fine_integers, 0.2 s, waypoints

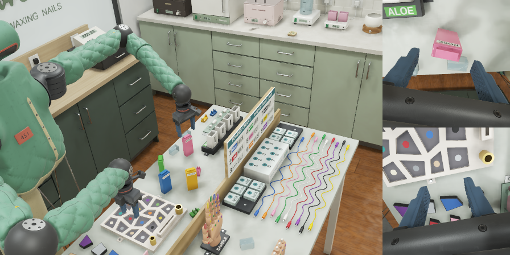R 513 -22 149, 0 0 -100, 98 -21 0, 50. L 545 534 145, 0 0 -100, -49 -87 0, 75. Base. Camera 1162 -902 1246, -31 76 -57, 94 32 -9
51334,-2159,14879,24442,19700,-54,5042,54505,53390,14463,-30357,8004,-40,7542,0,0,0

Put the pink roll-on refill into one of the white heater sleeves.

51300,-2172,14900,24437,19717,-59,5042,54374,53296,13940,-30393,7963,-9,7542,-12,16,-2
